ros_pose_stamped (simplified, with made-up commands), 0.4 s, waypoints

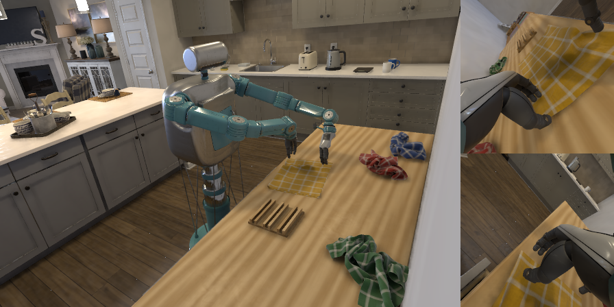R 430 179 901, 1 -7 -100, -13 99 -7, 43, tips 15 18 124, 21 76 125, 4 76 125. L 611 203 892, 8 1 -100, -13 99 0, 43, tips 15 -18 124, 21 -76 126, 4 -76 125. Base. Camera 1045 -1141 1616, -56 71 -43, 81 57 -11
right_pose: {position: {x: 0.4299, y: 0.1794, z: 0.9010}, orientation: {x: -0.067, y: 0.997, z: -0.036, w: 0.005}}
right_gripper: {position: 0.0431}
right_thumb: {thumb_x: 0.0152, thumb_y: 0.0178, thumb_z: 0.1240}
right_index: {index_x: 0.0210, index_y: 0.0760, index_z: 0.1254}
right_middle: {middle_x: 0.0043, middle_y: 0.0758, middle_z: 0.1252}
left_pose: {position: {x: 0.6114, y: 0.2034, z: 0.8916}, orientation: {x: -0.064, y: 0.997, z: 0.001, w: 0.041}}
left_gripper: {position: 0.0428}
left_thumb: {thumb_x: 0.0154, thumb_y: -0.0179, thumb_z: 0.1245}
left_index: {index_x: 0.0211, index_y: -0.0760, index_z: 0.1256}
left_middle: {middle_x: 0.0043, middle_y: -0.0755, middle_z: 0.1254}
base: {forward: 0.0000, left: 0.0000, turn_left: 0.000}

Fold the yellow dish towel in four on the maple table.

right_pose: {position: {x: 0.4301, y: 0.1792, z: 0.8956}, orientation: {x: -0.066, y: 0.997, z: -0.036, w: 0.005}}
right_gripper: {position: 0.0428}
right_thumb: {thumb_x: 0.0153, thumb_y: 0.0179, thumb_z: 0.1247}
right_index: {index_x: 0.0209, index_y: 0.0761, index_z: 0.1251}
right_middle: {middle_x: 0.0038, middle_y: 0.0762, middle_z: 0.1256}
left_pose: {position: {x: 0.6114, y: 0.2035, z: 0.8871}, orientation: {x: -0.064, y: 0.997, z: 0.001, w: 0.041}}
left_gripper: {position: 0.0427}
left_thumb: {thumb_x: 0.0155, thumb_y: -0.0179, thumb_z: 0.1245}
left_index: {index_x: 0.0211, index_y: -0.0765, index_z: 0.1257}
left_middle: {middle_x: 0.0039, middle_y: -0.0747, middle_z: 0.1261}
